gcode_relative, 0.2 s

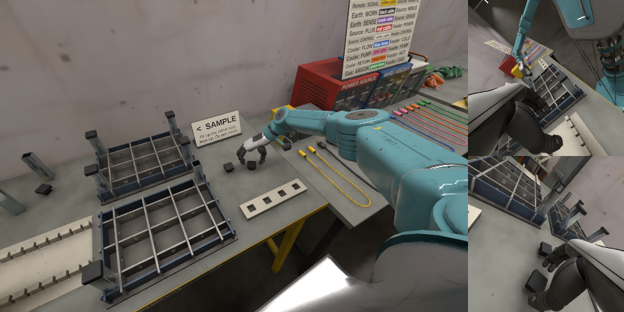R 549 -388 45, 0 0 -100, 57 82 0, 53, tips 15 13 124, 21 81 125, 4 81 125. L 459 318 226, 0 0 -100, 0 100 0, 46, tips 15 -16 124, 21 -77 125, 4 -77 126. Base. Head -31 44. Camera 110 -42 612, 62 -37 -70, -51 -86 0

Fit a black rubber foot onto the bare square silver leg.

T1 G91 G1 X0.6 Y0.5 Z-10.0 A0.0 B-0.1 C0.1 S53.8
T2 G91 G1 X0.0 Y0.0 Z0.0 A0.0 B0.0 C0.0 S46.3
